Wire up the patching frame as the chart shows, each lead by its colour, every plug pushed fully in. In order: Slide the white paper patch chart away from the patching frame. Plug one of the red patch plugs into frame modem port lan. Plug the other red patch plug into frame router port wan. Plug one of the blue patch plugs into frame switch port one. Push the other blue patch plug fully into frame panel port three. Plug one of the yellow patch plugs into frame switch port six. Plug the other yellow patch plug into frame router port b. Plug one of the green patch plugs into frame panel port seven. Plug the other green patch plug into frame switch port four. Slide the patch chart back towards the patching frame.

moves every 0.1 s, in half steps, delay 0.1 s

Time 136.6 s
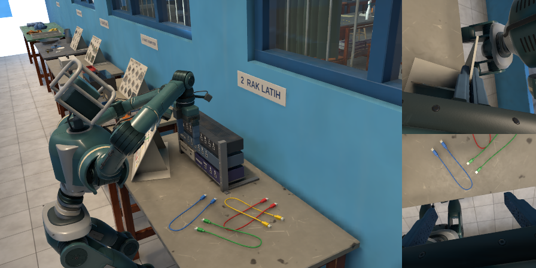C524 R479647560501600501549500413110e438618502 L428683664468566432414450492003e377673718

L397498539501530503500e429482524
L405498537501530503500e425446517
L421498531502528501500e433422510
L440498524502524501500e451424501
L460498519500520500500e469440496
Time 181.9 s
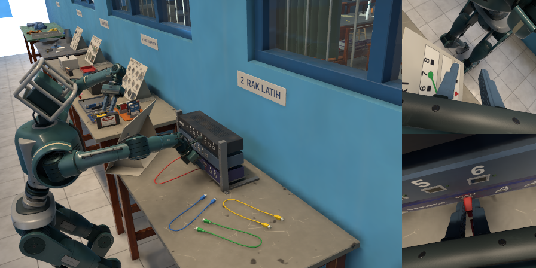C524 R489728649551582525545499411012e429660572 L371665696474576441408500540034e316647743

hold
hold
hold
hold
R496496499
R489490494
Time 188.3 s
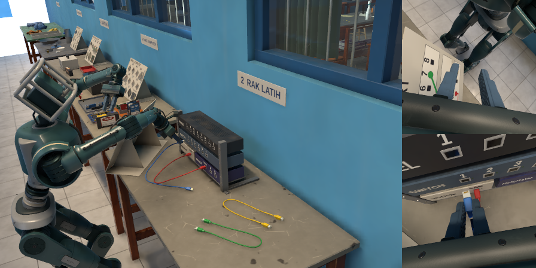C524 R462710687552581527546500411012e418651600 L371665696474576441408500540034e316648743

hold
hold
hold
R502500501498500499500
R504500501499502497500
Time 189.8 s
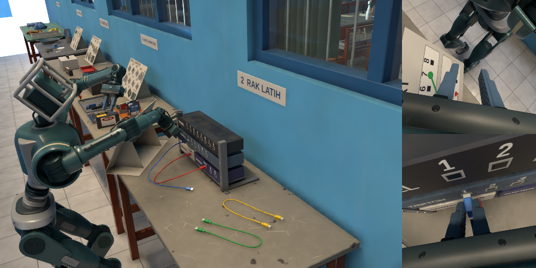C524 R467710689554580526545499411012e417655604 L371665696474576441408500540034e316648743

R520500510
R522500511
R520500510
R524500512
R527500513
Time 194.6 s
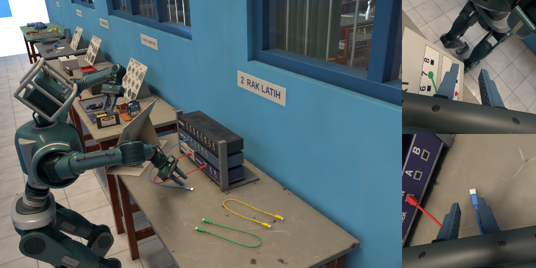C524 R468731623565576506466535413029e428656552 L371665696474576441408500540034e316648743

R522544503491500503500
R514538502
R506528502
R504514501
hold
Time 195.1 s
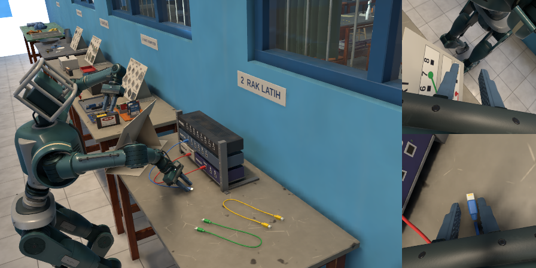C524 R472739623563577501465529411029e430661557 L371665696474576441408500540034e316648743

R502510501499500502500
hold
hold
hold
R500510500502500501483
hold
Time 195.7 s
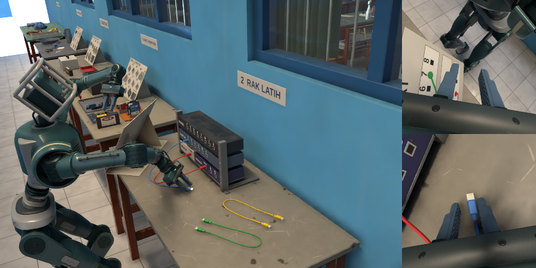C524 R472739623563578500465528411029e430661558 L371665696474576441408500540034e316648743

R501510504
hold
R503508503500498500497
R503510505492498504500
R503510505485500508500e500492534
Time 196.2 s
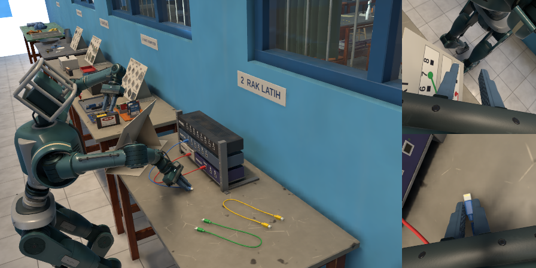C524 R472740623563578499465527410013e430661558 L371665696474576441408500540034e316648743

R503512503480500510496
R501514503478500510509
R502514501476500509500
R500514500479498508500
R500514500487498507490
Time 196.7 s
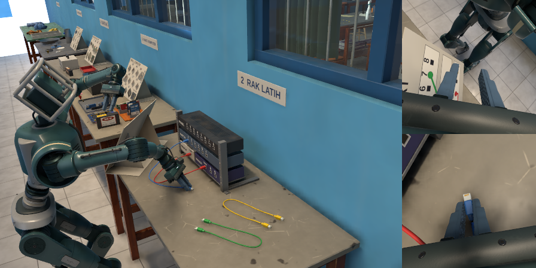C524 R472741623556581482463505407013e430660568 L371665696474576441408500540034e316648743

hold
hold
hold
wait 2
R499494497499494502500
R492472498499488502500
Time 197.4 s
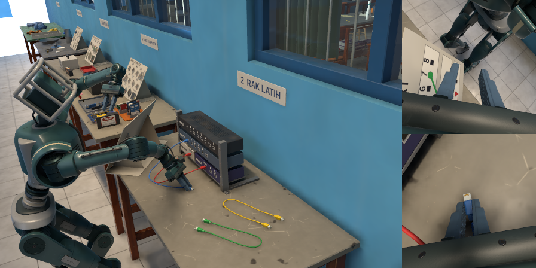C524 R472741623555581480464502407012e429661570 L371665696474576441408500540034e316648743

R478432497500478500500
R458404499501472498500e488434452
R452392514501468498500e482426459
R452394531498466499500e479432474
R462396553498466499500e480444496
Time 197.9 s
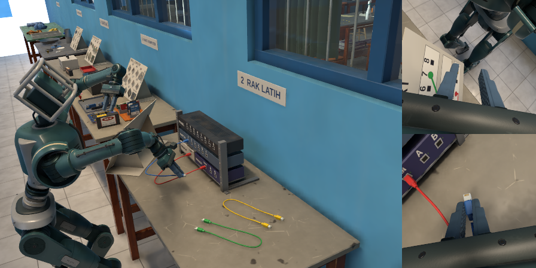C524 R463720625559581494487502401012e427648561 L371665696474576441408500540034e316648743

R474402569498468499500e483456515
R485408588500466500500e484464531
R495418597501466498500e487474542
R510438608501466498500e493490556
R525460613501466498500e496508566
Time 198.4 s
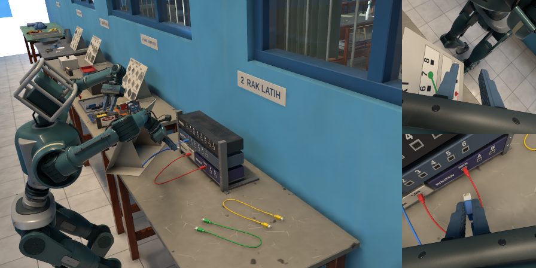C524 R459696647559580511518501402012e422637566 L371665696474576441408500540034e316648743

R543480604501466498500e501524563
R555490584501468498500e503532551
R552496556503476499500e504528535
R537500530503484499500
R523502514
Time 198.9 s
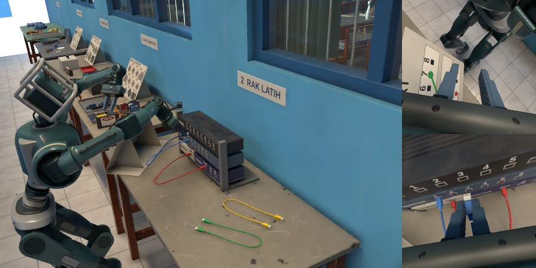C524 R470691668554580526543500410012e422642581 L371665696474576441408500540034e316648743

R513500506
hold
hold
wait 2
R500502500499500502500
R502502501
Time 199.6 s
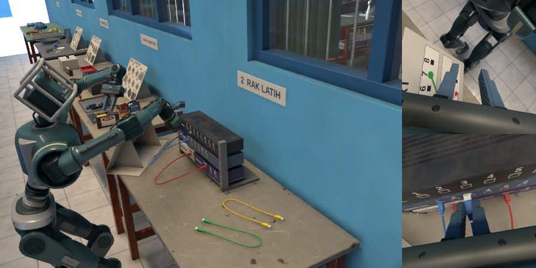C524 R472691670554579528545500411012e423644582 L371665696474576441408500540034e316648743

R504500501497500503500
R504500501497500503500
R504502501497500503500
R506502502497500503500
R508502502497500503500
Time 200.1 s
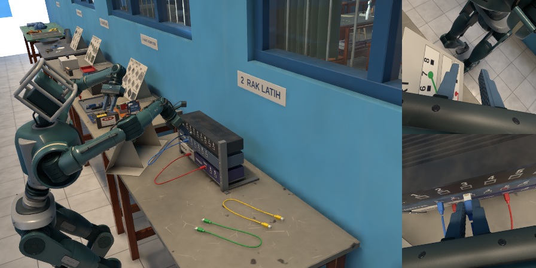C524 R473692670552581526545500411012e423645584 L371665696474576441408500540034e316648743

R508502502
R508504502
R510504503
R509504505
R509500505
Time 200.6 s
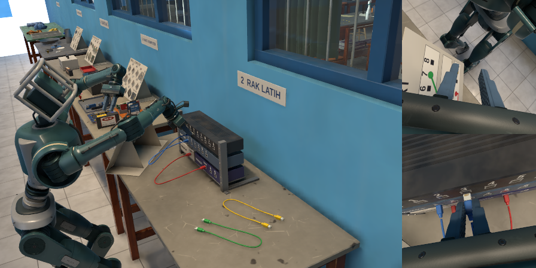C524 R475692670551583525545499411012e422646586 L371665696474576441408500540034e316648743

R511498506
R513498506
R518498508
R522498511
R526498512
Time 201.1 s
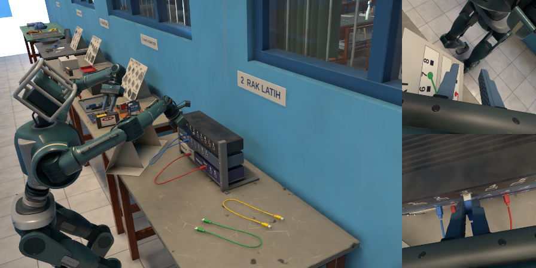C524 R476692671549584524545499411012e422647588 L371665696474576441408500540034e316648743

R529498513
R503504503500500500500
hold
hold
hold
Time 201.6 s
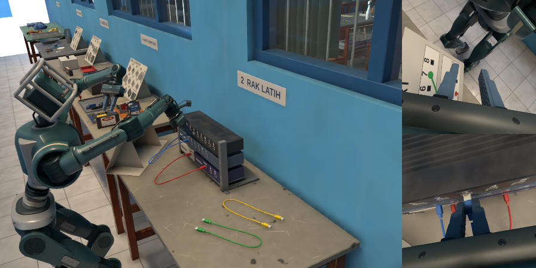C524 R476693671547585522545498411012e422648589 L372665696474576441408500540034e316648743

hold
hold
R498502499
R491502495503500499500
R490498493504500495500
R494490494507500492500
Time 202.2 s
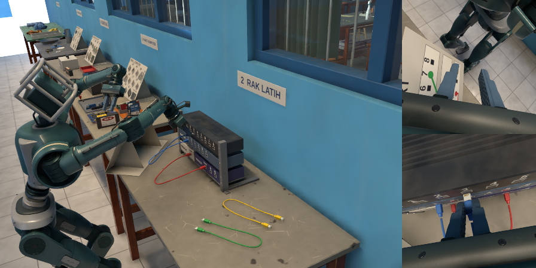C524 R475693671548584523545499411012e422647588 L372665697474576441408500540034e316648743

hold
hold
R499500502
hold
R500500500
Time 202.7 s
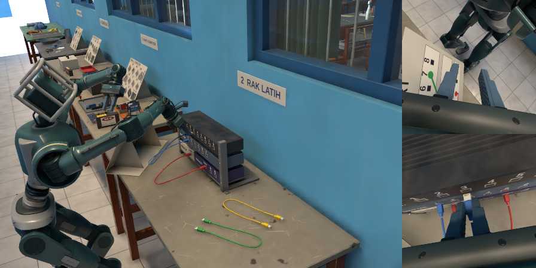C524 R474692670551582526545500411012e423646585 L371665696474576441408500540034e316648743

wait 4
R502500501
R504500501
R504500501
R506502502
R507504504
R509504505
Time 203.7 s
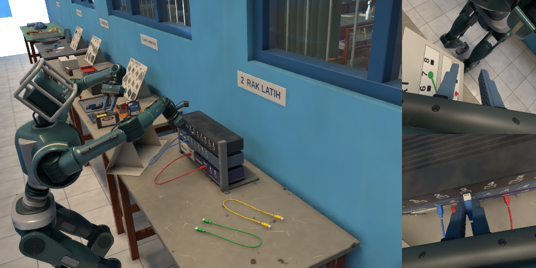C524 R475692670551582526545500411012e423647585 L371665696474576441408500540034e316648743

R509500505
R513498506500500500500
R517498507
R520498508
R524500512
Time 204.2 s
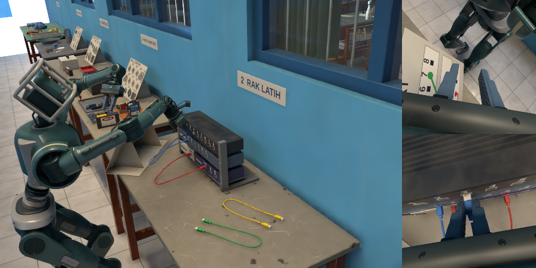C524 R476692671549584524545499411012e422648588 L371665696474576441408500540034e316648743

R529500513
R503504503500500500500
hold
R503504503
hold
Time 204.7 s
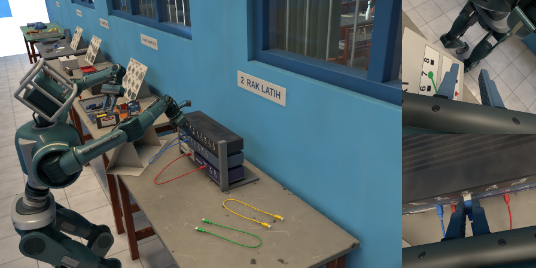C524 R476693671548585523545499411012e422648589 L372665697474576441408500540034e316648743

hold
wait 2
R509502505
R515502507
R518502508
R522502511
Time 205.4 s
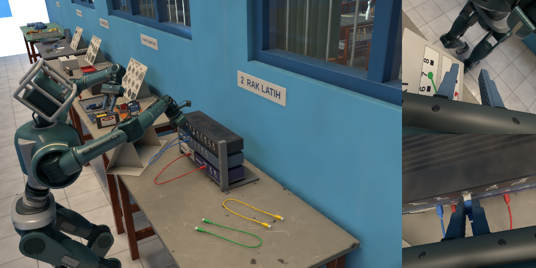C524 R476693671547585523545499411012e422649589 L371665696474576441408500540034e316648743

R527502513
R531502514
R505506504500500500500
hold
hold
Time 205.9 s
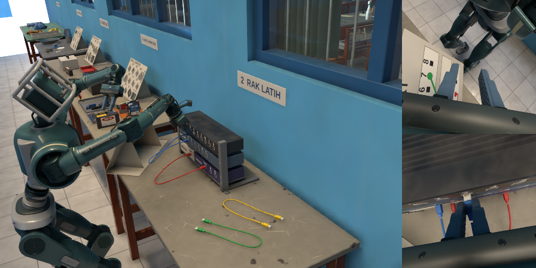C524 R476692671545587521545499411012e422649591 L371665696474576441408500540034e316648743

hold
hold
hold
R503504503
R499502502
hold
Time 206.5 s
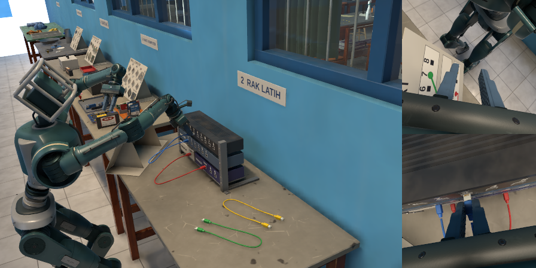C524 R476693671546586522545499411012e422649590 L371665696474576441408500540034e316648743

R497500501
hold
hold
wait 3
R501498498
hold
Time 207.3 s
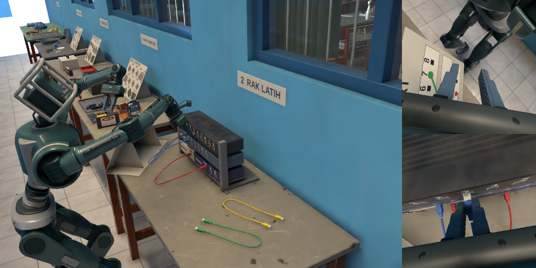C524 R475693671546586522545499411012e422649590 L371665696474576441408500540034e316648743

hold
hold
R499500497501500496500
R497498495504500493500
R499498496506500494500
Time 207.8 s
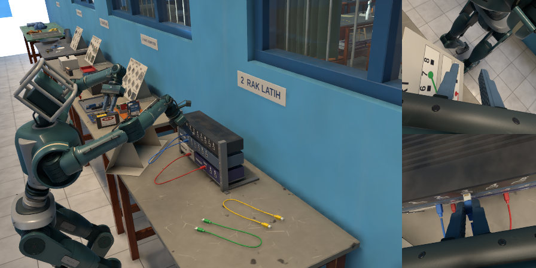C524 R475693671547585523545499411012e422649589 L371665696474576441408500540034e316648743

R499498497504500495500
R500500500501500496500
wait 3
R500500500
R502500501
R502502501502500501500
